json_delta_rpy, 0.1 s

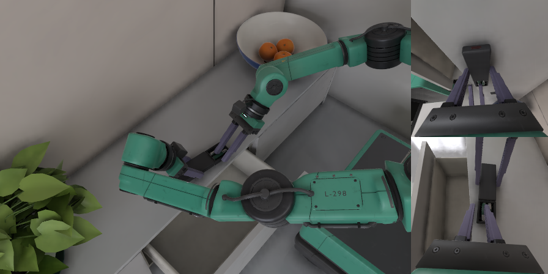R 480 213 290, 11 64 -76, 99 -17 0, 22. L 514 294 281, -9 -52 -85, 99 -16 0, 47. Camera 154 607 1069, 41 -42 -81, -73 -68 -2

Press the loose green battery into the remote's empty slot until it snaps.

{"right": {"position": {"x": -3.9, "y": 1.0, "z": 0.6}}, "left": {"grip": 0.46}}
